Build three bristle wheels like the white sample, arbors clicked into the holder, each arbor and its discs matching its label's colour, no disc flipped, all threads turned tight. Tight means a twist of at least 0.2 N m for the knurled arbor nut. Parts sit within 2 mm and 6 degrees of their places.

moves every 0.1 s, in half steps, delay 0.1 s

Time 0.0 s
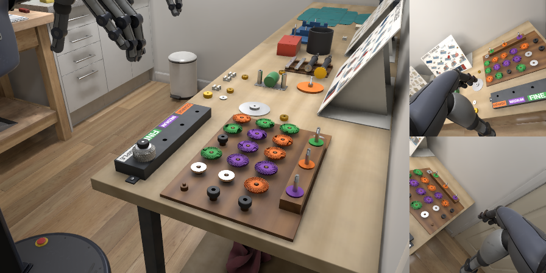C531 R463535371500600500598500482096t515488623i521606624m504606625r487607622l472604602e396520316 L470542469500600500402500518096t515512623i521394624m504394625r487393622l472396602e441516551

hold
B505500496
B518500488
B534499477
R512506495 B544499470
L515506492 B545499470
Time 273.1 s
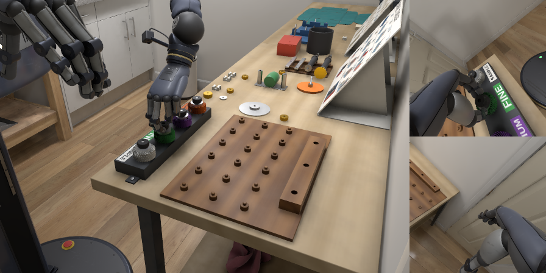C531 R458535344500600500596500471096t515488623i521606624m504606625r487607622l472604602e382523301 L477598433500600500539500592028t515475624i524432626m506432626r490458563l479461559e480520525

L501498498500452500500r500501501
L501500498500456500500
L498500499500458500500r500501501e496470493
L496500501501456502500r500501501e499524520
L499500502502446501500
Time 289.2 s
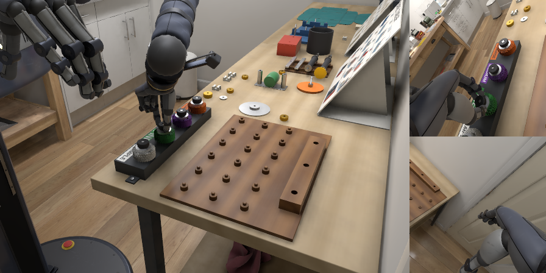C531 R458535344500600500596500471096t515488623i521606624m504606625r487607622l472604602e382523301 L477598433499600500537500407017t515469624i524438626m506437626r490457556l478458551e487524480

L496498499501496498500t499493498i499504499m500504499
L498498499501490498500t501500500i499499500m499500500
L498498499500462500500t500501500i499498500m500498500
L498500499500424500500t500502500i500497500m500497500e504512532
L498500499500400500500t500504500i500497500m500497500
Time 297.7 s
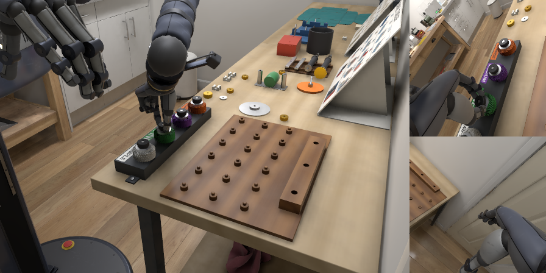C531 R458535344500600500596500471096t515488623i521606624m504606625r487607622l472604602e382523301 L477599433500600500537500407017t514469624i525438625m507436625r490457556l478458551e487524480

Lt500479492i498509497m499510496
L496496499500494500500t500490497i499504499m500505498
L496498499500488500500t500501500i500499500m501500500
L496498499500458500500t500502500i500498500m500499500
L496498499500420500500t500503500i500497500m500497500e504510532
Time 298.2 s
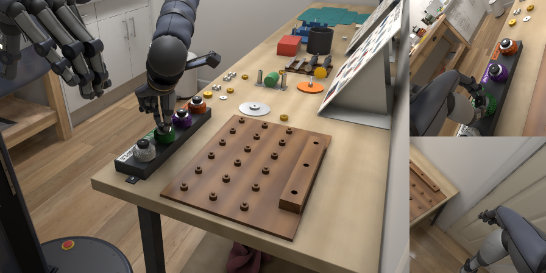C531 R458535344500600500596500471096t515488623i521606624m504606625r487607622l472604602e382523301 L477599433500600500543500410020t514471624i525437625m507434625r490457556l478458551e487525480

L498500499500398500500
L500500500500392500500t500502500i500499500m500499500e502508569
L499500502500390500500t500501500m500501500
L501500502500390500500t500501500i500499500r500501501l500500501e494506590
L499500502498392499500r500501502
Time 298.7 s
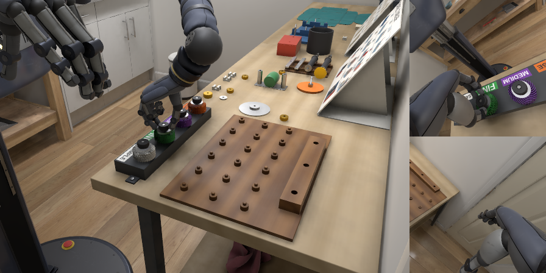C531 R458535344500600500596500471096t515488623i521606624m504606625r487607622l472604602e382523301 L477599432500600501598500482025t514473624i525434625m507433625r490457556l478458551e488527495

L499500502498392499500t501501500i499499500m500499500r500503503l501503503e482492595
L498500501498392499500i499499500r500502506l500501503
L499500502500392500500i499499500r500501504l501502506e472480588
L500498500498398499500r500500503
L500498500498406499500r500500502l501501504e474460557
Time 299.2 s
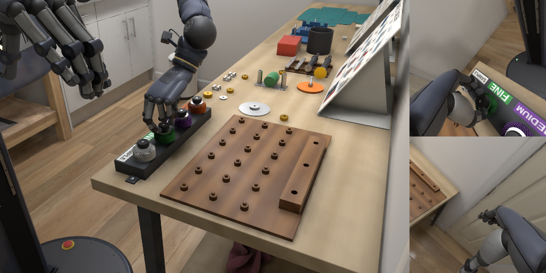C531 R458535344500600500596500471096t515488623i521606624m504606625r487607622l472604602e382523301 L477599433500600501568499573027t515474624i524433625m507432625r490460562l478461557e483525519

L498500499500416500500r500500502
L498500499500436500500r500500502e488438507
L498500499498452499500r500500502e491434487
L501498498500458500500r500500502e494440484
L500498500500460500500e495468488
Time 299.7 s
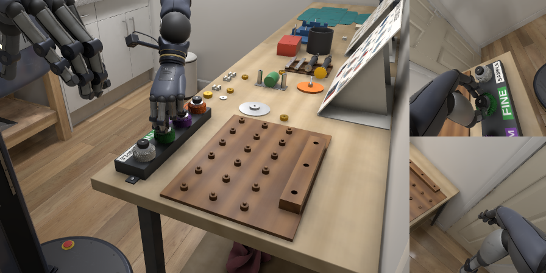C531 R458535344500600500596500471096t515488623i521606624m504606625r487607622l472604602e382523301 L477599433500600500512500599027t515474624i524433625m507432625r490460565l479461559e479511525

L498500501500458500500e496512513
L498500501500448500500e498558531
L502500501500436500500
L504500501500428500500
L502500499500414500500
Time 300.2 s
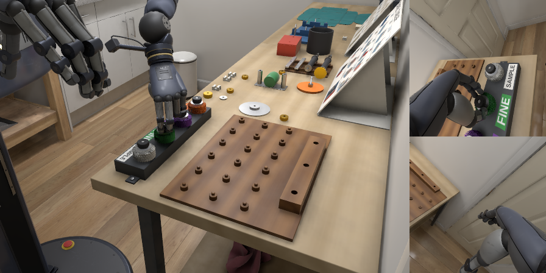C531 R458534345500600500596500471096t515488623i521606624m504606625r487607622l472604602e382523301 L476599433499600501465499594027t515474624i524432625m507432625r490460566l479461559e478517529

L501498496501400498500e528552452
L501498496499392498500e537538419
L501500498499390498500
L501500498501390498500e534534385
L500500500502392501500e524526384
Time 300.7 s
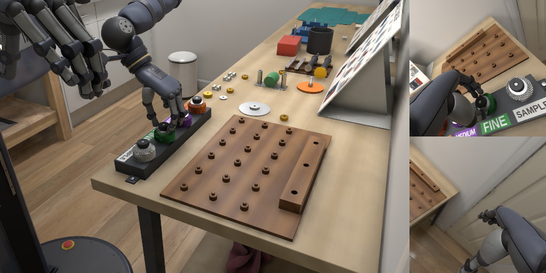C531 R458535344500600500596500471096t515488623i521606624m504606625r487607622l472604602e382523301 L477598433500600499404500528027t515474624i524432625m507432625r490460566l479461559e485530515

L498502499504392501500e516492380
Re500502500 L498502499504394501500e509454384
L498498499502426499500e502454424
L500498500502468499500
hold
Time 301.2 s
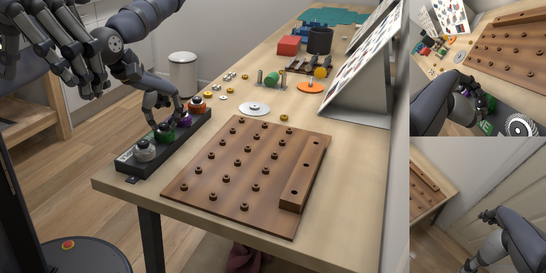C531 R458535344500600500596500471096t515488623i521606624m504606625r487607622l472604602e382523301 L477598432501600499414500448027t515474624i524432625m507432625r490460566l479461559e488527488

hold
hold
hold
L499500498499504502500t500497500i500504500m499504500e499486498
L498500499499508502500e497476495
